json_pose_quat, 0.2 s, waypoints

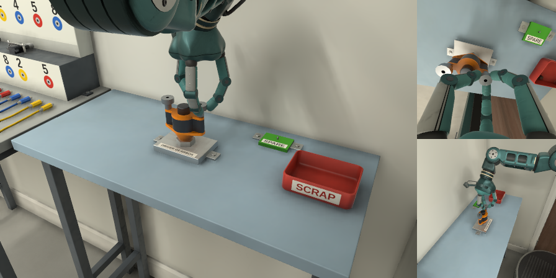R 488 196 111, -1 -5 -100, -7 -100 5, 18, tips 0 -19 152, 14 8 152, -14 8 151. Base. Camera 54 -204 393, 64 56 -52, 66 -75 -1
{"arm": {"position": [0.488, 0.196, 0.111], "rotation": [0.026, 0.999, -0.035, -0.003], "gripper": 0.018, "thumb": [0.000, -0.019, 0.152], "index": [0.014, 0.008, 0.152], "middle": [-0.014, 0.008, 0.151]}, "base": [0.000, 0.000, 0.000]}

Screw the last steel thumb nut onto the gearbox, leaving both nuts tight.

{"arm": {"position": [0.487, 0.197, 0.111], "rotation": [0.021, 0.957, -0.290, -0.005], "gripper": 0.004, "thumb": [0.000, -0.004, 0.144], "index": [-0.002, -0.003, 0.141], "middle": [0.003, -0.004, 0.140]}}
